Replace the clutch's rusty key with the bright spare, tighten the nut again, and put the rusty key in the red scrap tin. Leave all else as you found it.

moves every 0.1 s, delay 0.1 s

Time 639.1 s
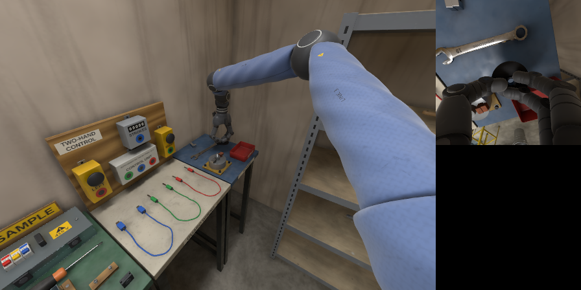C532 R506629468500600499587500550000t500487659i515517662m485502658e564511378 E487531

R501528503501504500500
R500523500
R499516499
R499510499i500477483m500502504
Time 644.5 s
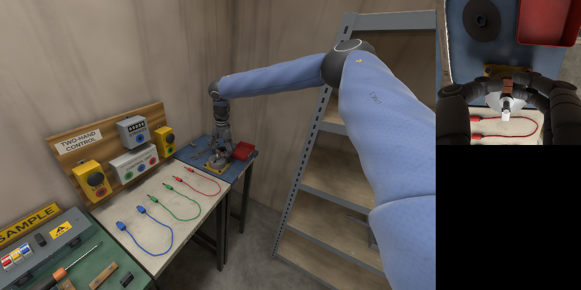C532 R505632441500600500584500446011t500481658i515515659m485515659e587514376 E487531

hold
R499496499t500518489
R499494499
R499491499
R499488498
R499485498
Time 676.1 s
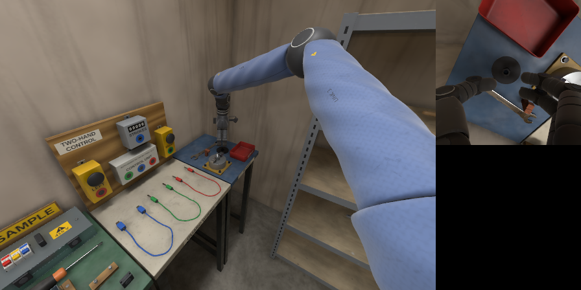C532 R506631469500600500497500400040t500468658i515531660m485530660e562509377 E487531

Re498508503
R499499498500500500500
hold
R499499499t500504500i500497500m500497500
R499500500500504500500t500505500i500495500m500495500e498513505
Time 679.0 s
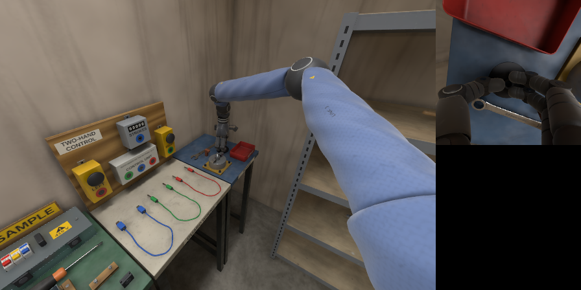C532 R507640471500600500474500403006t500482658i515510661m485511660e566522381 E487531

R499465498500472500500
R499460498500462500500t500514492i500486491m500488492
R499460496500454500500t500516491i500485490m500486491
R498466490500449500500i500484490e487465488
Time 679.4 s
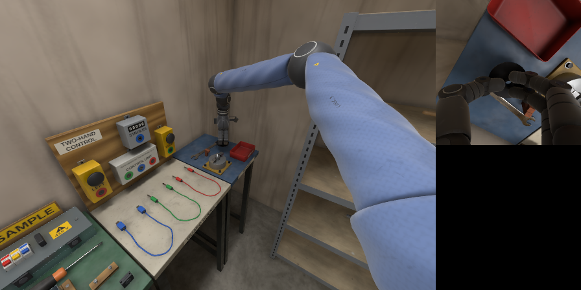C532 R507626471500600500520500402005t500482658i515510661m485511660e564509377 E487531

R497474483500448499500e491467487
R495483476500448499500e497471487
R493491470499448500500e501474487
R493496466499448500500e501474487
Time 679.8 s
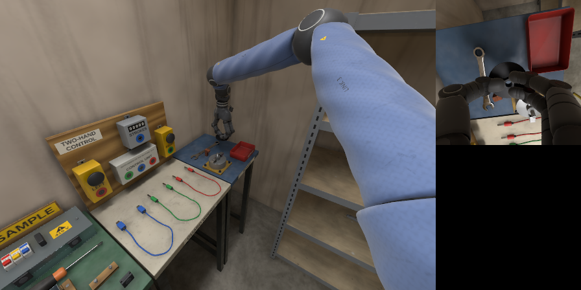C532 R506617463500600500582500443005t500483658i515510661m485511660e563494370 E487531

R493498465499448500500
R493498464499448500500e503480488
R492498464499448501500e506485490
R492498465499449501500e507488492
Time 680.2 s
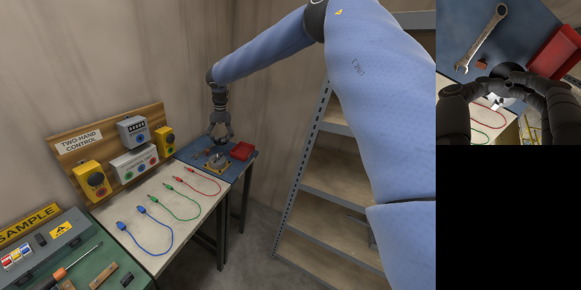C532 R503617449501600500599499517005t500483658i515510661m485511660e566483364 E487531

R493498467499450500500e506491494
R493499471499457500500e511500499
R494502476499466500500e517512506
R496504484499477500500e515515508
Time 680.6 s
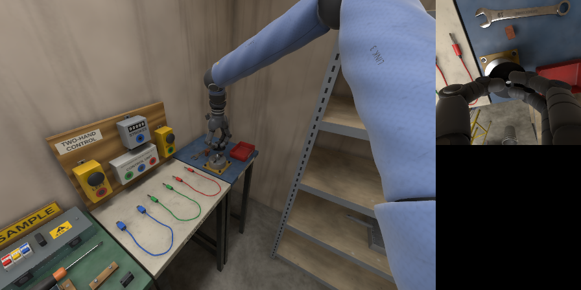C532 R500617436500600500566500575005t500483658i515510661m485511660e571481363 E487531

R498505491499487500500e508514508
R498503495500494500500e505512507
R498501498e505512506
hold
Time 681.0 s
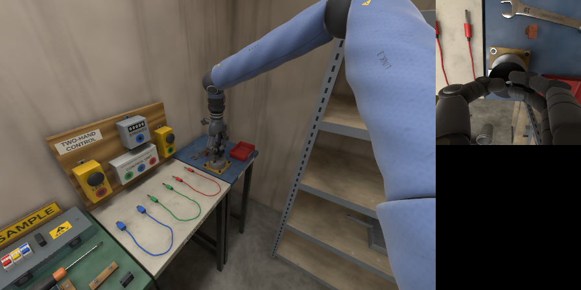C532 R499620433500600500551500586005t500483658i515510661m485511660e575485365 E487531

Ri500484488m500485490
hold
hold
hold
R500499499502500500500e504507504
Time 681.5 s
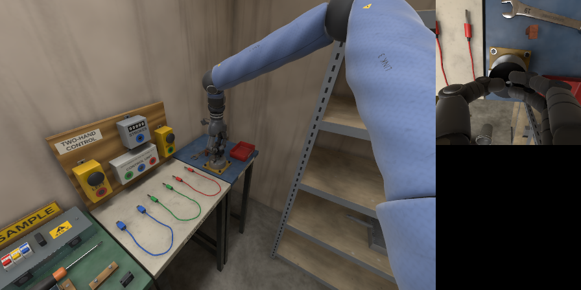C532 R499620433500600500552500586005t500483658i515510661m485511660e575485365 E487531

R499500499504500499500e507510505
R500502499e507512506
R499502499e504511506
R499501499
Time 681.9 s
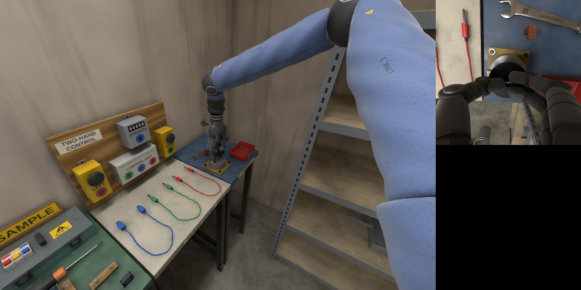C532 R499621433501600503552497586005t500483658i515510661m485511660e577488366 E487531

R498501498
R499501498
R500501498
R500502499
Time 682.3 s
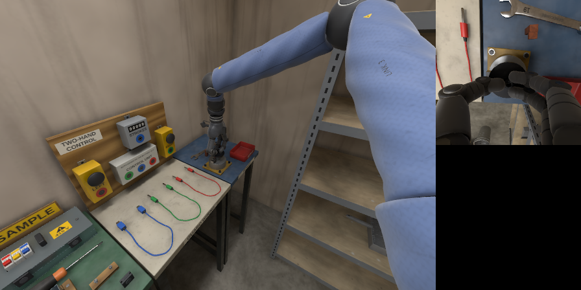C532 R499623433501600503552497586005t500483658i515510661m485511660e578490367 E487531

R499503499t500515492i500483488
R499503499
R499503499
R499503498
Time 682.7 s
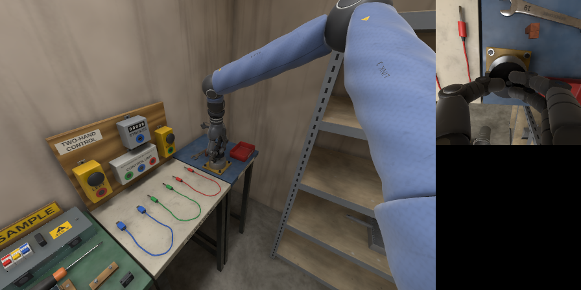C532 R499625433501600503552497586005t500483658i515510661m485511660e577491368 E487531

R499502498
hold
hold
R498499498498511501500e504516507
R497499498496525501500
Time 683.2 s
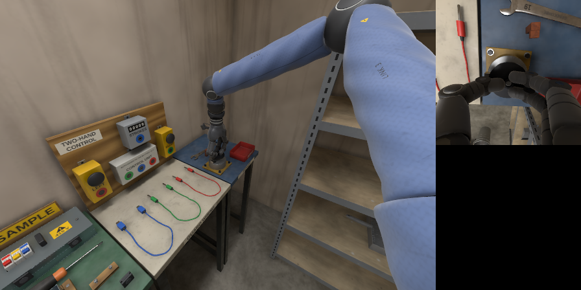C532 R499625433501600503553497585005t500483658i515510661m485511660e578493369 E487531

R497499499497538501500
R497499498499547501500
R497499498500551501500
R497499499500552500500
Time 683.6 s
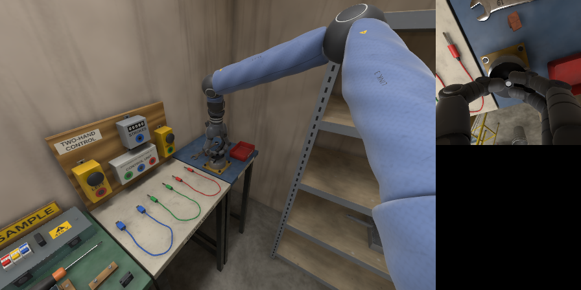C532 R499625433500600500591500542005t500483658i515510661m485511660e582500371 E487531

R497499499500552500500e504519508
R497499499501552500500
R497500499501552500500
R497499499500552500500
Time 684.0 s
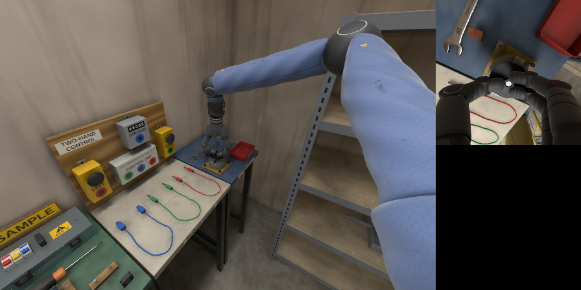C532 R499625433500600500595500468005t500483658i515510661m485512660e585507374 E487531

R497499499500553500500e503518506
R497500499501553500500
R497500499501552500500e504517505
R497499499501551500500
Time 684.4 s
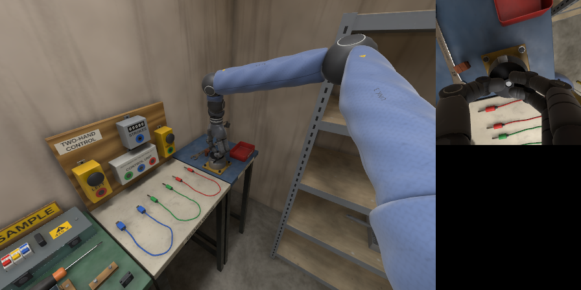C532 R499625433501600500547500412005t500483658i515510661m485512660e587514376 E487531

R497499500501550500500
R497500499501550500500e503515504
R497499499501550501500
R498499499500550500500
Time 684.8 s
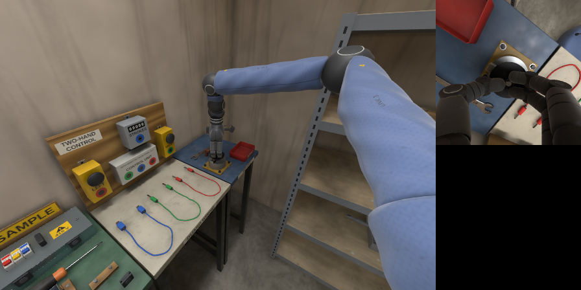C532 R499626433500600500476500403005t500483659i515510661m485511660e589519377 E487531

R498500499500550500500e501513503
R497499499501550500500
R498499499501548500500
R498499499500547499500e498506502
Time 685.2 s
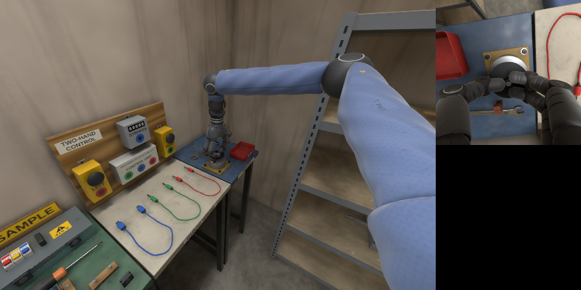C532 R500625433500600500418500443005t500482659i515510661m485511660e591523378 E487531

R498499499500546499500e496503502
R498499499501546499500e498498500
R498499499501547500500e497496500
R498499498501548500500
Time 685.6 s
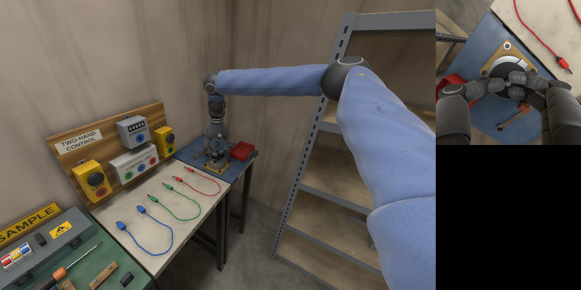C532 R499625433500600500400500507006t500482659i515509661m485511660e590522377 E487531

R498499498500549500500e500507502
R498499498500548499500e496500501
R498499498500547499500e495496500
R498499497500547499500
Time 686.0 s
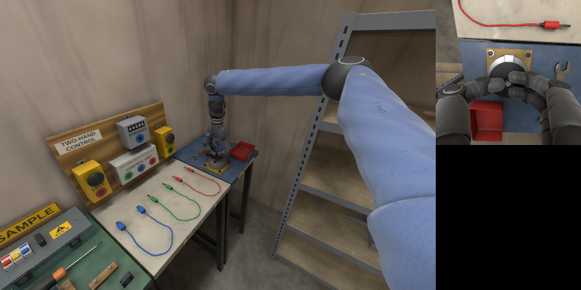C532 R499626433500600500428500569006t500482659i515509661m485511660e590522377 E487531

R498499497500548500500e499509503
R497499497500548500500
R497499497500541499500e495499501
R497499497500532499500e493486498
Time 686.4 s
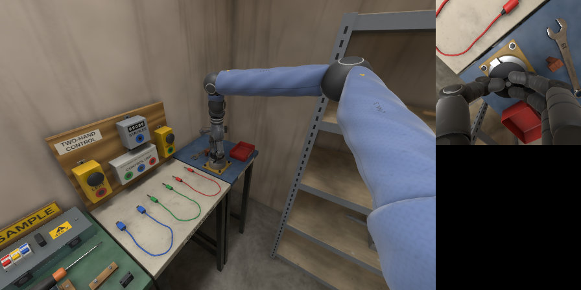C532 R499626433500600500488500599006t500482658i515510661m485511660e590523378 E487531

R497499497500518500500
R497499497500507500500
hold
hold
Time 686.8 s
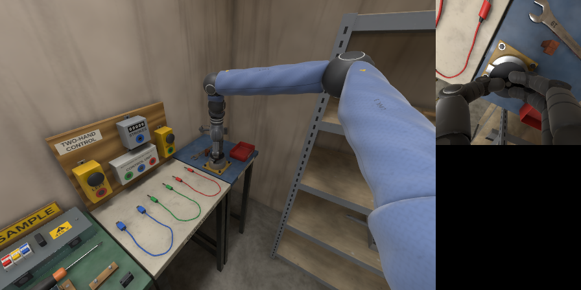C532 R499626433500600500510500599006t500482659i515510661m485511660e590520377 E487531

Rt500511495i500487491m500487492e496494499
Rt500504498i500495497m500495497
Rt500499500i500501500m500501500
Rt500498500i500502500m500502500
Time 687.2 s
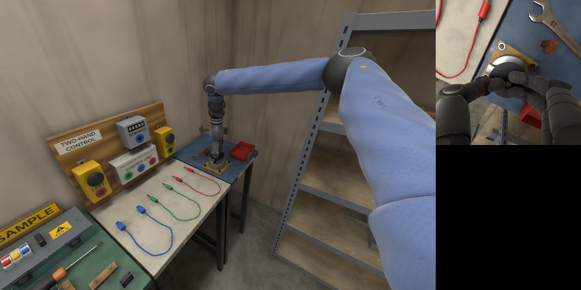C532 R499626433500600500510500599006t500482659i515510661m485512661e589518376 E487531

Rt500496500i500503500m500503500
R498499499500498500500t500495500i500504500m500504500
R499497500500488500500t500489501i500517499m500513499e496496500
R500496500500476500500t500485501i500520499m500520498
